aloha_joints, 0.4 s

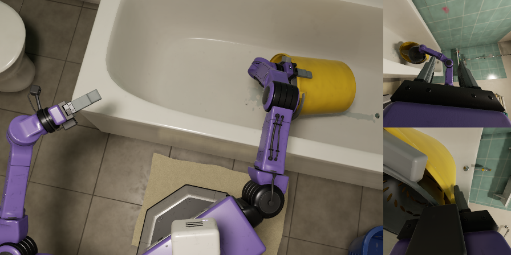R joints 109 44 -7 74 -65 -86 74, 331 -721 360, -52 -77 -36, -7 -39 92, 34. L joints 91 39 106 83 144 61 -13, 554 -5 760, -5 -100 -6, -35 -4 94, 55. Torso joints 378. Camera 168 -53 1715, 17 -13 -98, -55 -84 1
[1.581, 0.683, 1.850, 1.457, 2.519, 1.058, -0.222, 0.58, 1.905, 0.761, -0.114, 1.284, -1.141, -1.507, 1.283, 0.36, 0.378]

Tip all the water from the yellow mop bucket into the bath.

[1.579, 0.687, 1.851, 1.461, 2.520, 1.058, -0.224, 0.58, 1.900, 0.748, -0.121, 1.286, -1.136, -1.525, 1.306, 0.00, 0.378]
